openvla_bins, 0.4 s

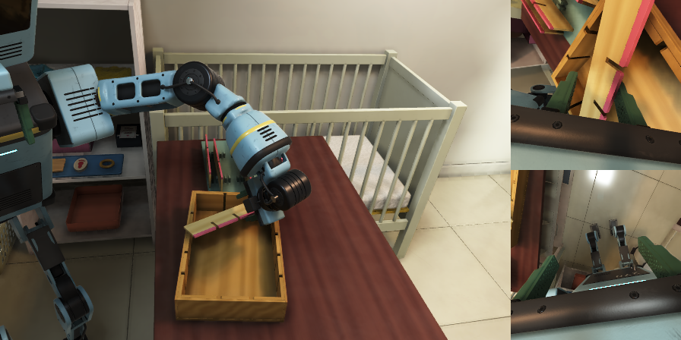R -419 -36 631, -7 81 58, -75 34 -57, 110. L -24 94 1026, -46 25 85, 37 93 -8, 50. Base. Camera 772, 7 -81 -58

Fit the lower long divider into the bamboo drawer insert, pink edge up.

128 128 128 128 128 128 255 127 120 124 128 128 128 79 128 128 128
